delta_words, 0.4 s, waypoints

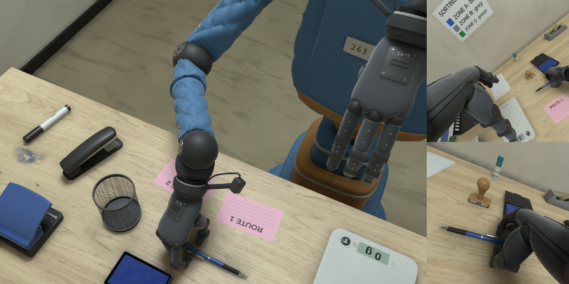R -41 812 337, 22 97 -14, -65 4 -76, 11, tips 18 27 107, 26 65 109, 6 44 75, -13 40 66. L 193 455 358, 0 100 0, 45 0 89, 96, tips 17 13 122, 29 -106 123, 6 -107 125, -18 -107 121. Camera 1711, 0 80 60, 100 0 0

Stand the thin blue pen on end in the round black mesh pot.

R down 1 close 8t500504500i500491500m500500500r500500500 L left 1 tipaway 0
